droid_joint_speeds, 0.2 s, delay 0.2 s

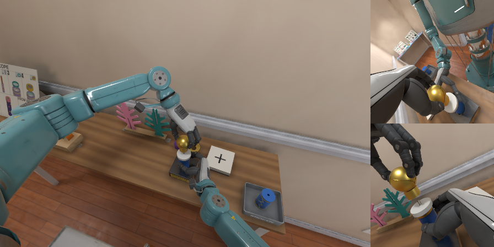R joints 19 3 -59 80 -48 -28 144, 458 132 864, 32 87 -37, 94 -34 0, 35, tips 16 23 124, 22 73 125, 4 72 125. L joints 70 38 -69 86 104 -78 -67, 458 137 983, 0 0 -100, 31 95 0, 40, tips 15 -18 124, 21 -74 125, 3 -73 125. Torso joints 365. Base. Camera 126 25 1423, 67 22 -71, 31 -95 0

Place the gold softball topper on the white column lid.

[0.00, 0.00, 0.00, 0.00, 0.00, 0.00, 0.00, 0.79, 0.000, 0.000, 0.000, 0.000, 0.000, 0.000, 0.000, 0.000, 0.000, -0.06, 0.01, -0.01, 0.00, -0.03, 0.04, -0.03, 0.74, 0.000, 0.000, 0.000, 0.000, 0.000, 0.000, 0.000, 0.000, 0.000, 0.000, 0.000, 0.000, 0.00]
